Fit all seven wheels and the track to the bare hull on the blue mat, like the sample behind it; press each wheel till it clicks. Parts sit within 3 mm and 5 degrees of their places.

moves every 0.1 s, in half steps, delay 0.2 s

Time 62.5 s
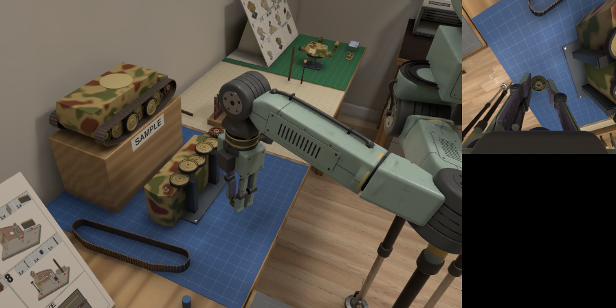C539 R505636389500600501436500577029e580592341

R396468504e420476546
R393478503e420480550
R402490502e429490549
R427506501e450500536
R457518499
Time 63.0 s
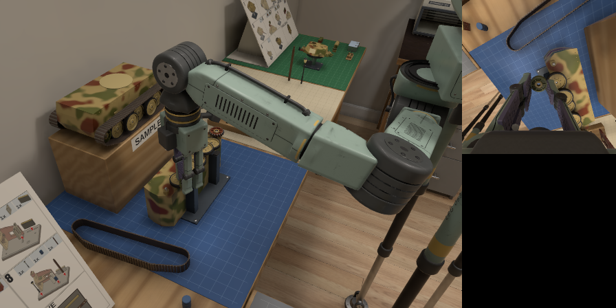C539 R476628391501600500436500577029e558587355

R480514498
hold
R500502500
hold
R500502500
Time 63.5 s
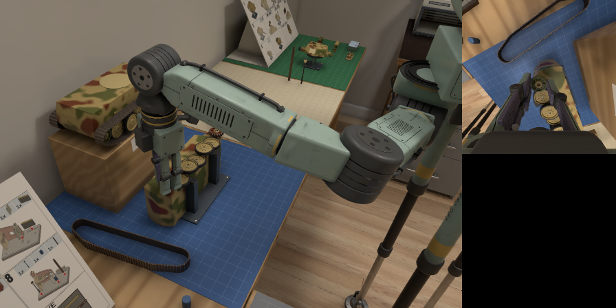C539 R472630391500600500436500577029e554588357

R500504500
R500508500
R500510500
R502512499
R502512499
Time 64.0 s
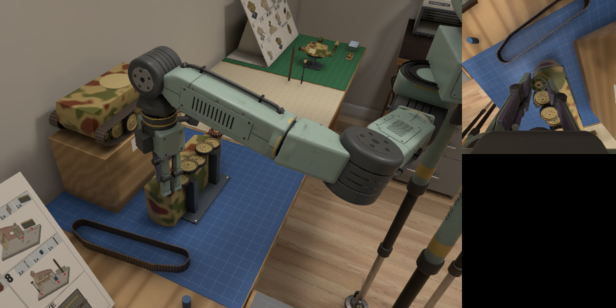C539 R472631391500600500436500577029e554589357

R500512500
R500512500
R500516500
R500520500
R500524500
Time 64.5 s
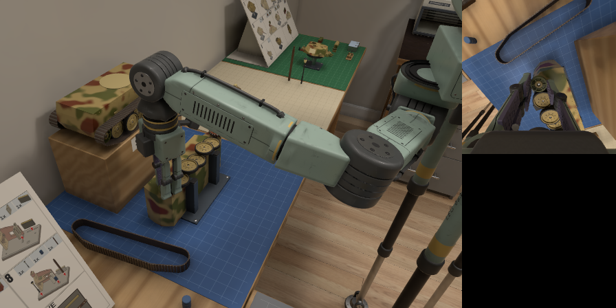C539 R472633391499600500436500577029e554590356

hold
hold
R500516500
R500508500
R500504500
R500500500
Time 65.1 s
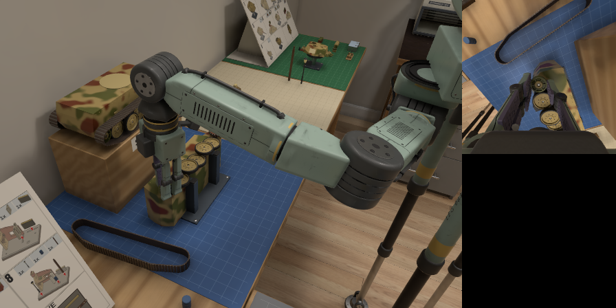C539 R472633391499600500436500577029e554590356

R500498500
hold
hold
R500498500500500500512
hold
hold
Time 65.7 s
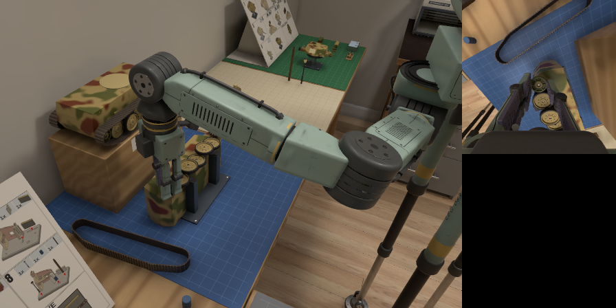C539 R472633391500600500436500577030e554590357

hold
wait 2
R495494496500502500535
R485482488500504500500
R466482476500520500500e481488519
R449498464500544500500e468498527
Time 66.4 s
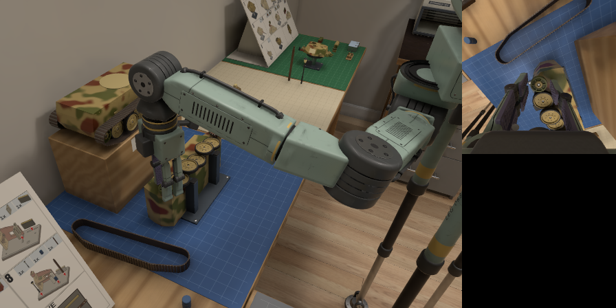C539 R471632390500600500437500578043e553589357

R439516456500560500500e465508531
R439528456500566500500
R443538458498568501500
R449550464498568501500
R459562472498568501500
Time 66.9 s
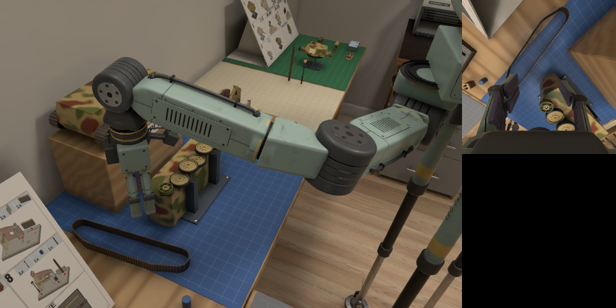C539 R457634380501600501479499598076e543592366

R471572480499566503500
R482572486499552503500e497532502
R490560492498526501500
R496540498498508501500
hold
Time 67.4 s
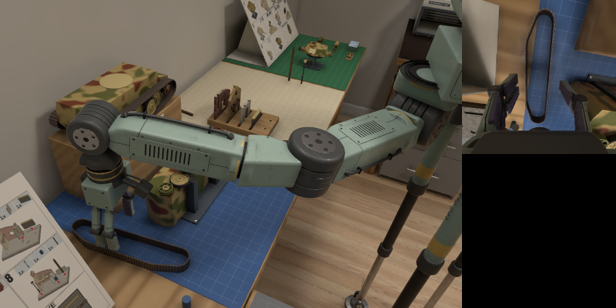C539 R449651374501600501532499595076e538600371

hold
hold
hold
R502512499500498500500
R502520499
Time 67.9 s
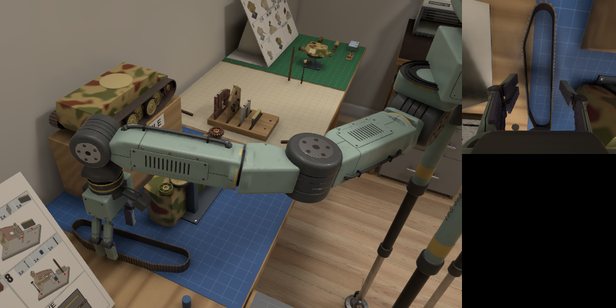C539 R449655374500600500534500594076e538601370

R502522499500498500500
R500518500
R500510500
R500504500
hold
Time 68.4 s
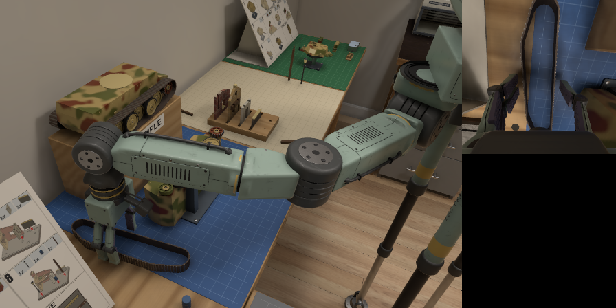C539 R449659374500600500533500595076e539604369

R500500500500500500472
hold
hold
hold
hold
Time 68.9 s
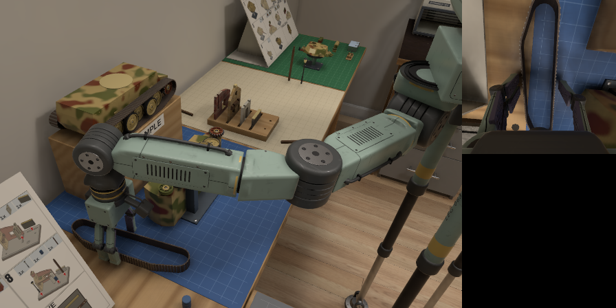C539 R449659374500600500533500595065e539604369

hold
hold
R500500500500500500491
hold
hold
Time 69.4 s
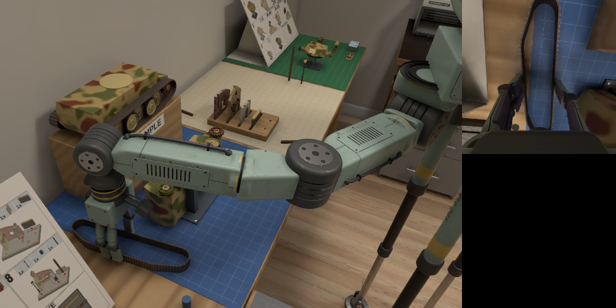C539 R449659374500600500533500595055e539604369

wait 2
R502478499500496500500
R504454500500492500500
R510426501500484500500e510460496
R517412504500476500500e507450496
R522402505500468500500e515446493
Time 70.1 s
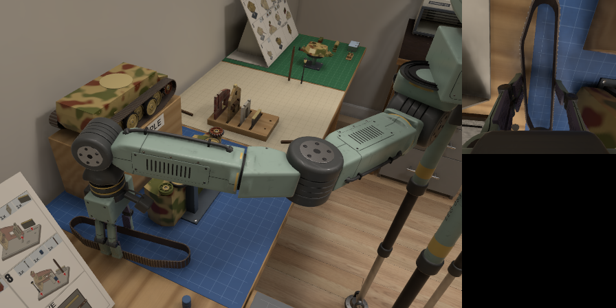C539 R450653374500600500528500596055e540600369

R528402511500462500500
R537406522502458499500
R546420535502454499500
R554444551501448497500e529470479
R559466567501440497500e533474477
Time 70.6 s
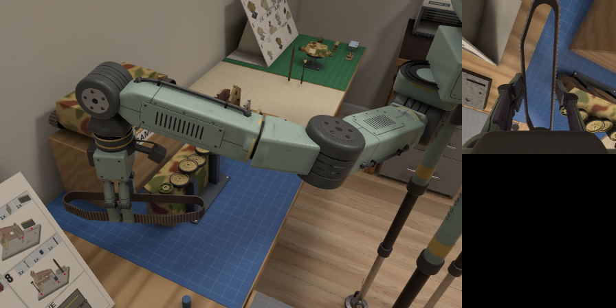C539 R457627377499600500495500600055e546587365

R558484577502438499500e531482478
R558494581502436499500e524488482
R559498583503436498500e519488488
R558500584503438498500
R556506581502438499500
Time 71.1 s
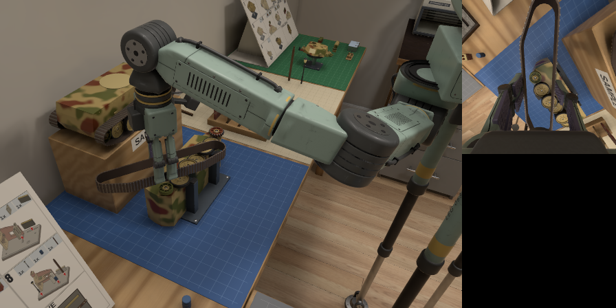C539 R473620396499600499442500581055e553582360

R547512567502442499500
R532524546502458499500e503496498
R514532526503476498500e502504496
R504524510
R502510503
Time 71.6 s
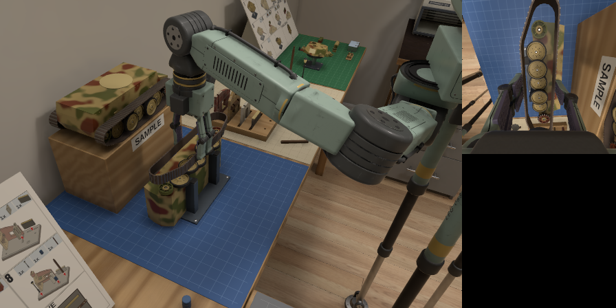C539 R485624413500600499411500545055e555580359

hold
R500500500
hold
R499502498
R500504500
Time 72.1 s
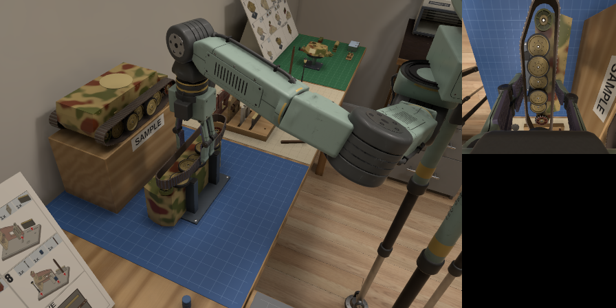C539 R485626414500600500410500543055e555581359

R500508500
R500510500
R500510500
R500512500
R500512500
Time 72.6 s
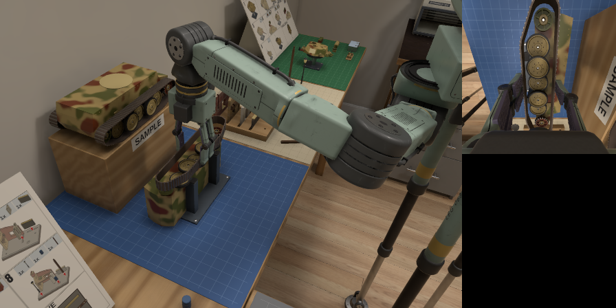C539 R485628414500600500410500543055e555582358

R500512500
R500510500
R500510500
R500510500
R500508500
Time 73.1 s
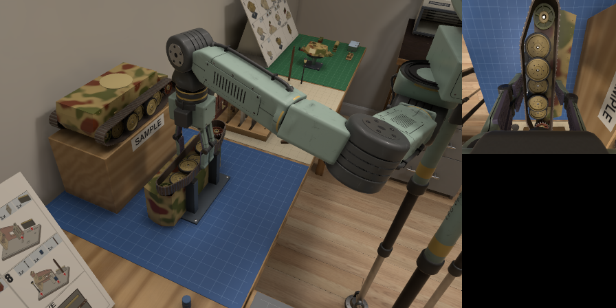C539 R485631414500600500410500543055e555583358

R499506498
R499506498
R502504499
R500500500
hold
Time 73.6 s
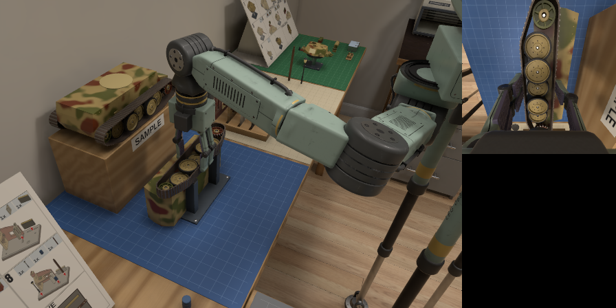C539 R485633414500600500410500543055e555584358

hold
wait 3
R502500499500500500520
hold
hold
hold
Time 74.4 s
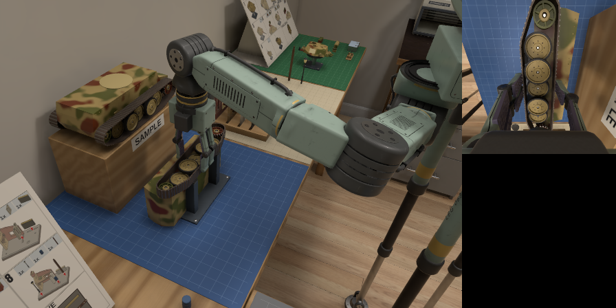C539 R485633414500600500410500543063e555584358

hold
hold
R500498500
R500482500
R500460500501500502500
R507440503514500515500
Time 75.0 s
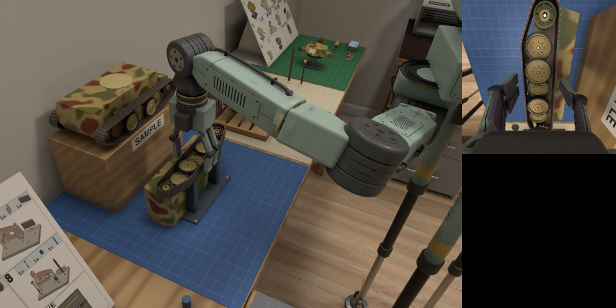C539 R485631414500600500410500543076e555584358

R517432504529500531500
R529432505540500541500e594532431
R538434507545500545500
R541436509549500547500
R543436508548500546500
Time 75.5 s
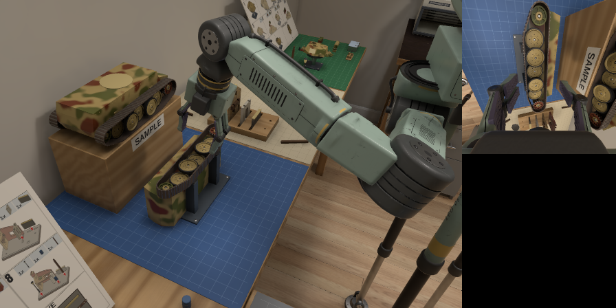C539 R491614415472592526415464538076e573589345

R541442505543500542500
R534454505536500534500
R519474504522502519500e540552492
hold
hold
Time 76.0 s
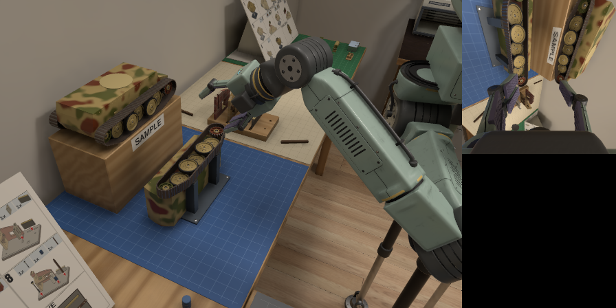C539 R500601416445565553433428520076e592611337

R500502500500500500500
hold
hold
hold
hold
